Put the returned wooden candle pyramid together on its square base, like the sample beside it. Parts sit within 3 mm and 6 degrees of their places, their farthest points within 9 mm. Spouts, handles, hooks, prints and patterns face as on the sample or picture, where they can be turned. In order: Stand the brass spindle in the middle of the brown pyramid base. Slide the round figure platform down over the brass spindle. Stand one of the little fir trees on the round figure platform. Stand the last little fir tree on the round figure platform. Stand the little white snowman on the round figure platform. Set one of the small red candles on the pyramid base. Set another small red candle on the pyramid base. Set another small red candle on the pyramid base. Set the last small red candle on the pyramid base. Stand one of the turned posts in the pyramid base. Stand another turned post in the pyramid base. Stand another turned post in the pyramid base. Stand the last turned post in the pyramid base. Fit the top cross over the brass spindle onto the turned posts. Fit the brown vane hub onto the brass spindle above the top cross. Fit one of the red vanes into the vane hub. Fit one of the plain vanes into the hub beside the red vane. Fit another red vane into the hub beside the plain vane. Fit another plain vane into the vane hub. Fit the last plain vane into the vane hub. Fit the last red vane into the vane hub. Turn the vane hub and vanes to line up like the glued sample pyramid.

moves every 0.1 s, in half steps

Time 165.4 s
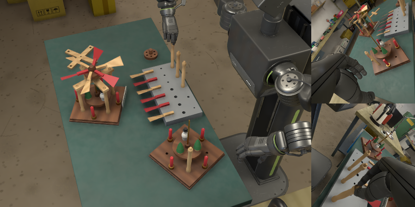C549 R517764565501600500520500402000t513528605i514546606m505536561r492534555l482533550e564728636 L573743405500600500591500458036t512485604i518437605m503436605r490436602l477434592e664707409

Rt501512497i502490497r500500497
Rt501508498i501493498m500500497l500500498
R501500498t501507499r500500498
Rr500501498
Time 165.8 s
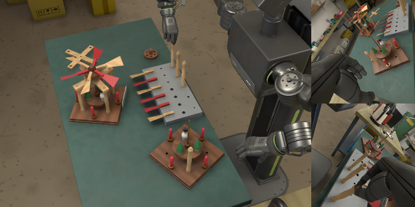C549 R517764565501600500520500402000t513529605i514546606m505536558r492534552l482533547e564728636 L573743405500600500591500458036t512485604i518437605m503436605r490436602l477434592e664707409

Rm500501499l500501499
Rt501508498i500494498
hold
hold
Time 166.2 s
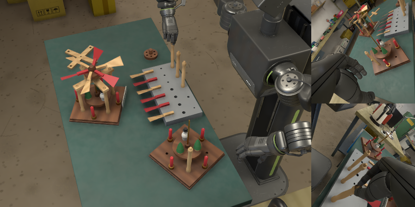C549 R517764565501600500520500402000t512529605i514546606m505537557r492535551l482534546e564728636 L573743405500600500591500458036t512485604i518437605m503436605r490436602l477434592e664707409

R500482500
R501460498
R498438485e478488496 Le500502500
R496428468
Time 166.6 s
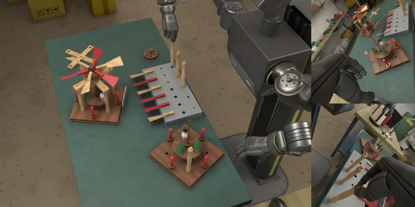C549 R517758564500600500520500402000t512529605i513546606m505537557r492535551l482534546e562727636 L573743405500600500591500458036t512485604i518437605m503436605r490436602l477434592e664707409

R493420440
R490416421
R489412408t502509497i501492497
R489412402t502510497i501491497r500500499e384480445
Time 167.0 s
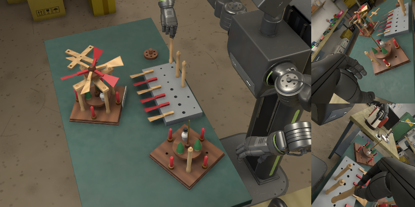C549 R515744553500600501520500402000t513529605i513546606m505537557r492535551l482534546e547725631 L573743405500600500591500458036t512485604i518437605m503436605r490436602l477434592e664707409

R492414398i502490497m500500499r500501499l500500499e385466434
R497420394t502510497m500500498r500501498e395454429
R505434388l500501498e403450421
R513450381t501510497e415446415
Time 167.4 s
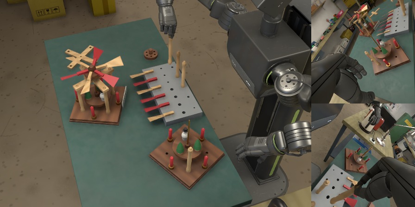C549 R514730534501600501520501402000t513529605i514546606m505537555r492535549l482534545e528718619 L573743404500600500591500458036t512485604i518437605m503436605r490436602l477434592e664707409

R521468375m500500499e424446412
R527480373
R532490372
R536496373
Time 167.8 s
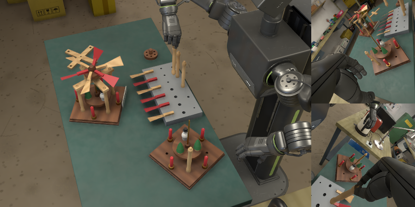C549 R517726515501600501520501402000t513529605i514546606m505537554r492535549l482535544e515709602 L573743404500600500591500458036t512485604i518437605m503436605r490436602l477434592e664707409

R538500373e454458391
R538502373e464458387
R535502375e471462383
R535502375e478466380
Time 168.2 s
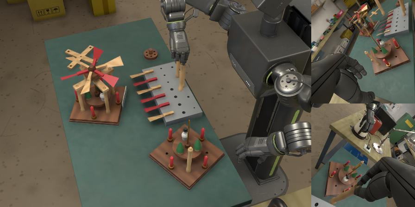C549 R524726490501600501520501402000t513529605i514546606m505537554r492535549l482535544e507702582 L573743404500600500591500458036t512485604i518437605m503436605r490436602l477434592e664707409

R537508375e487470379
R542518379e494476381
R548536389e499486388
R553554400e502496397
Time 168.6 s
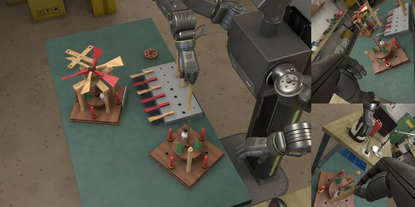C549 R531729468501600501520501402000t513529605i514546606m505537554r492535549l482535544e506697561 L573743404500600500591500458036t512485604i518437605m503436605r490436602l477434592e664707409

R557574416
R558590430
R559598443
R558602453
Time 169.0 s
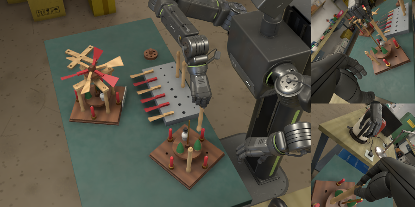C549 R541743454500600501520501402000t513529605i514546606m505537554r492535549l482535544e507699546 L573743404500600500591500458036t512485604i518437605m503436605r490436602l477434592e664707409

R547594463e506524439
R536582474e504522453
R522568487498500499500e502520469
R511552497
